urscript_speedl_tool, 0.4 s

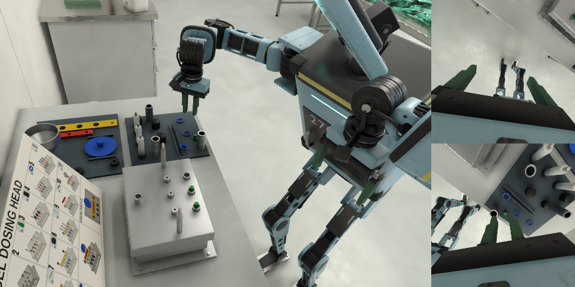R -33 631 891, 0 100 -1, -94 0 35, 24. L 308 490 470, 1 100 0, -57 0 82, 110. Base. Camera 1612, 6 65 75, 100 -8 0

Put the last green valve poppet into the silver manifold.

speedl(in_tool([-0.108, -0.009, 0.186, -0.01, 0.01, -0.37]), a=5) # right
rq_move(199) # right
speedl(in_tool([0.000, 0.000, 0.000, 0.00, 0.00, 0.00]), a=5) # left
rq_move(0) # left
set_base([0.000, 0.000, 0.000])
